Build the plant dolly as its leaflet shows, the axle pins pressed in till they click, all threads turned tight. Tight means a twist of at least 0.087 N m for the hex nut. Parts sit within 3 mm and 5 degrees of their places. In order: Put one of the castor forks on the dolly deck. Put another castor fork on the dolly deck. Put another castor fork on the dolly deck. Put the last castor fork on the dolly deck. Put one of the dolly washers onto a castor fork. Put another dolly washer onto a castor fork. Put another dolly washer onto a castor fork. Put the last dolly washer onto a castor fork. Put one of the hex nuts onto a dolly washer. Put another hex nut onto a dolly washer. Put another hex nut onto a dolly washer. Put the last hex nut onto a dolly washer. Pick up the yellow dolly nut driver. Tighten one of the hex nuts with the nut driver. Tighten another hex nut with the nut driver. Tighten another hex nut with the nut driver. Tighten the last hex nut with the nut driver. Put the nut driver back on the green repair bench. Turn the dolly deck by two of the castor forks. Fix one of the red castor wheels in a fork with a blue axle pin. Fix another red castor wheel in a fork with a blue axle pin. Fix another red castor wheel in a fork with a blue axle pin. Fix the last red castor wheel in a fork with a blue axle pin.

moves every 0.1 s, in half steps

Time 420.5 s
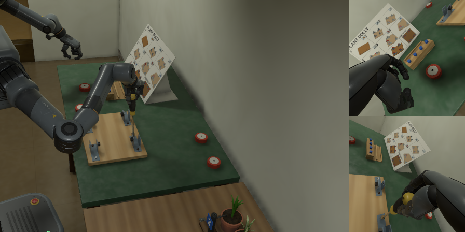C536 R476750619501600501541498591024t519527626i525567626m506568621r486543556e433724516 L387773738500600500400500497008t517471607i525436609m506456575r487460567e288683715

R501516507500568503500
R503516509500568503500
R504518510500568500500
R504518507500568500500
R506518506499568501500
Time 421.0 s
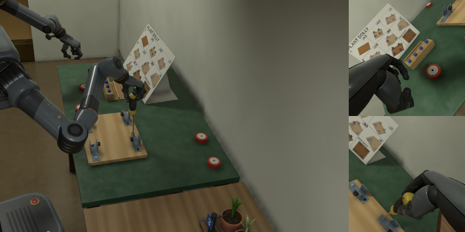C536 R476750621502600502587498550024t519527626i525567626m506568621r486543556e435730522 L387773738500600500400500497008t517471607i525436609m506456575r487460567e288683715

R506518506499568501500
R508518506499568501500t506542482
R508518506499566501500
R507516504497562503500
R504512501497540503500
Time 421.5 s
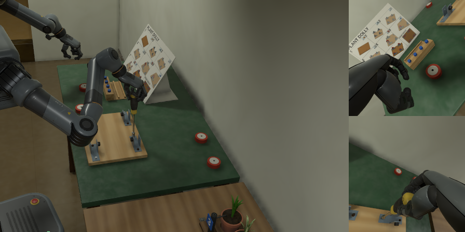C536 R478751623502600500600498494024t520527626i525567626m506568621r486543556e439735538 L387773738500600500400500497008t517471607i525436609m506456575r487460567e288683715

R503506500
R503498497
R500492497
hold
hold
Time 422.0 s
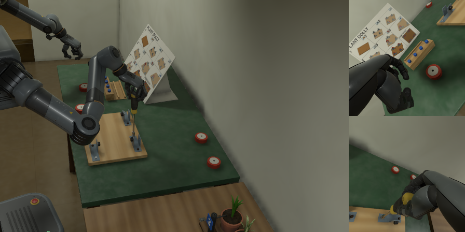C536 R478750622501600500600499492024t520527626i525567626m506568621r486543556e440735541 L387773738500600500400500497008t517471607i525436609m506456575r487460567e288683715

hold
R500498500
hold
R501498499
hold
R499498499
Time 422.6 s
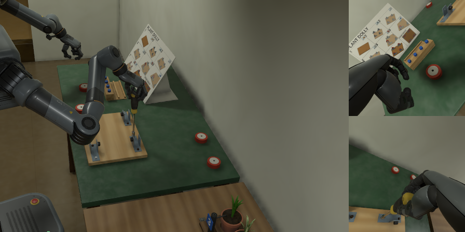C536 R478749622501600500600499492024t520527626i525567626m506568621r486543556e440735541 L387773738500600500400500497008t517471607i525436609m506456575r487460567e288683715

hold
hold
R494500497500452500500
R489500494500402500500e475474401
R487498487500382500500
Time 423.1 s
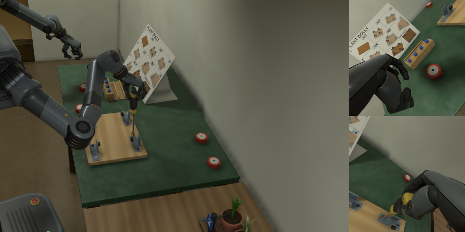C536 R477750622501600499593500537024t520527626i525567626m506568621r486543556e438733531 L387773738500600500400500497008t517471607i525436609m506456575r487460567e288683715

R490496484503380500500
R494498486503380500500
R497498486503384500500
R503498486501386501500e506484497
R506496486501384501500
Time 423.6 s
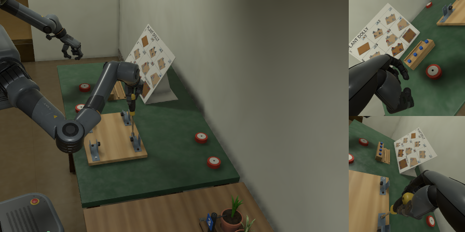C536 R476750617500600500511500599024t520527626i525567626m506568621r486543556e433725517 L387773738500600500400500497008t517471607i525436609m506456575r487460567e288683715

R507498487501384501500
R510498490501384501500
R507498496503418503500
R500498500501466501500
R499498499500492500500
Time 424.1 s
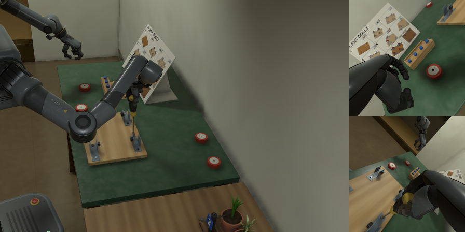C536 R477750616498600501446499584024t520527626i525567626m506568621r486543556e441724530 L387773739500600500400500497008t517471607i525436609m506456575r487460567e288683715

hold
R499498499
hold
R500510503
R499518501500502500500
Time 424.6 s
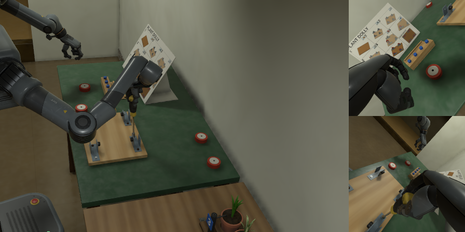C536 R477750616499600501446498584024t520527626i525567626m506568621r486543556e441725530 L387773738500600500400500497008t517471607i525436609m506456575r487460567e288683715

R497516503500522500500
R496516504500550500500
R496516504500564500500
R496516504499566501500
R497516506500566503500
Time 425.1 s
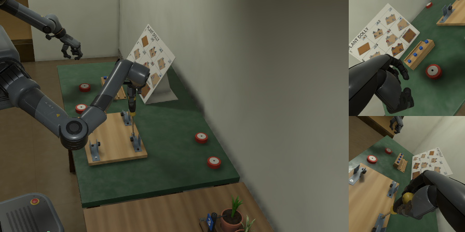C536 R476751617500600501484499599024t520527626i525567626m506568621r486543556e436725521 L387773738500600500400500497008t517471607i525436609m506456575r487460567e288683715

R499516507501568501500
R500516508500568500500
R500514508499568501500
R501516507499568501500
R503516509500566500500
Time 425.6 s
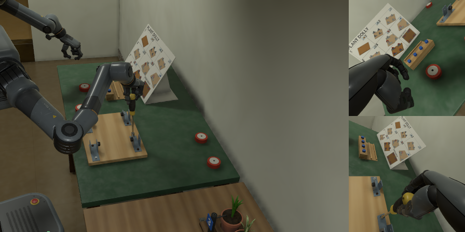C536 R476751619501600501545499589024t520527626i525567626m506568621r486543556e433725516 L387773738500600500400500497008t517471607i525436609m506456575r487460567e288683715

R503516509500566500500
R504516507499568501500
R506516506500568503500
R507516507500568503500
R507516507499568501500
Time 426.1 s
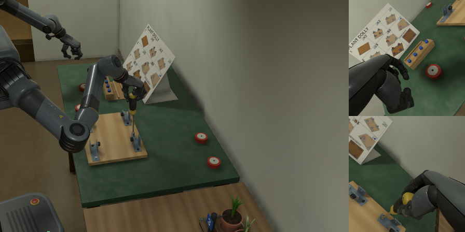C536 R476751622501600501591498541024t520527626i525567626m506568621r486543556e435730524 L387773738500600500400500497008t517471607i525436609m506456575r487460567e288683715

R508516506499568501500
R508516503499568501500
R508516503499566501500
R507510501497546503500
R503506500
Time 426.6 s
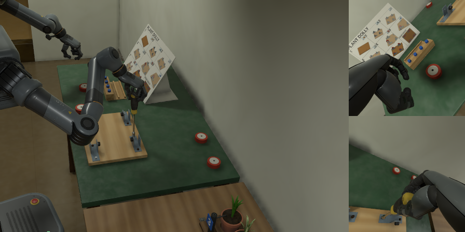C536 R478751623501600500600499492024t520527626i525567626m506568621r486543556e440735540 L387773738500600500400500497008t517471607i525436609m506456575r487460567e288683715

R501500499499504501500
R500492497500498500500
R496490496500460500500
R490494493500414500500
R487498487500388500500
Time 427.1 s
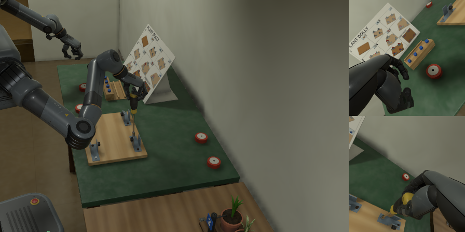C536 R477750622501600500595499532024t520527626i525567626m506568621r486543556e438733532 L387773739500600500400500497008t517471607i525436609m506456575r487460567e288683715

R489498486500380500500
R493498484501380501500
R497498486501384501500
R502496487503384500500
R504496487503384500500
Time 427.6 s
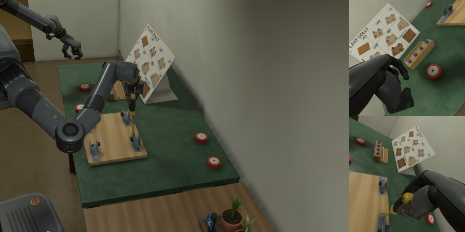C536 R476750618500600500526500597024t520527626i525567626m506568621r486543556e433725517 L387773738500600500400500497008t517471607i525436609m506456575r487460567e288683715

R507498487503384500500
R509500489501382501500
R507500493501410501500
R503498500501458501500
hold
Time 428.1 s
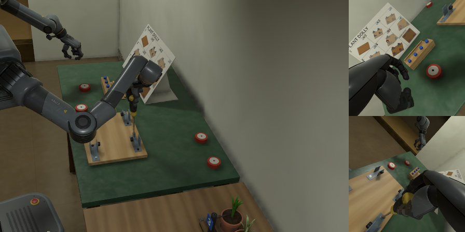C536 R478750616499600501446498584024t520527626i525567626m506568621r486543556e441724530 L387773739500600500400500497008t517471607i525436609m506456575r487460567e288683715

R497496497500498500500
hold
hold
R501508501
R499518499
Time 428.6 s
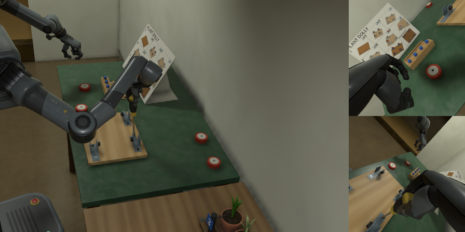C536 R477750616499600501445498584024t520527626i525567626m506568621r486543556e441724530 L387773738500600500400500497008t517471607i525436609m506456575r487460567e288683715

R496518499500518500500
R494516500499544501500
R497516503499562501500
R497516506499566501500
R496516507499568501500
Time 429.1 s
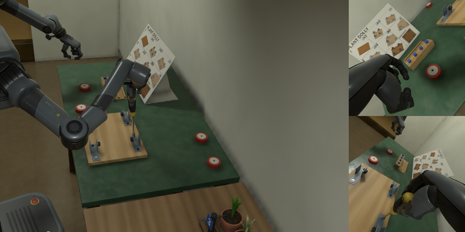C536 R476751617500600501488499599024t520527626i525567626m506568621r486543556e436725522 L387773738500600500400500497008t517471607i525436609m506456575r487460567e288683715

R496516507499568501500
R499516507499568501500e478508472
R500516508501566501500e483514486
R500516508501566501500
R501516507499568501500
